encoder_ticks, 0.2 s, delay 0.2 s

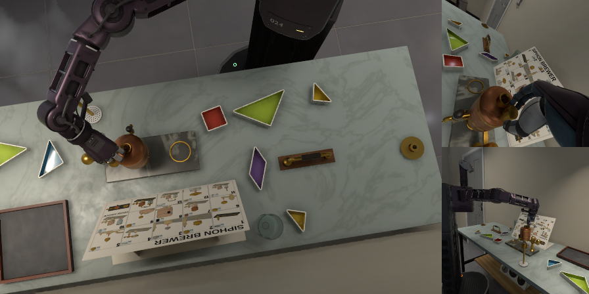R joints 95 48 -112 46 -37 74 92, 569 -322 226, 0 0 -100, 26 96 0, 27, tips 12 19 105, 20 59 105, 5 59 105, -8 34 55, -18 33 50. Torso joints 729. Base. Camera 632 10 1266, -16 -6 -98, -36 93 0
3126,2592,771,2573,1632,2891,3097,27,12,19,105,20,59,105,5,59,105,-8,34,55,-18,33,50,729,0,0,2048

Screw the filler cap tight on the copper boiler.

3126,2589,770,2567,1632,2894,3093,18,12,24,105,20,55,105,6,55,105,-8,34,55,-18,33,50,729,0,0,2048
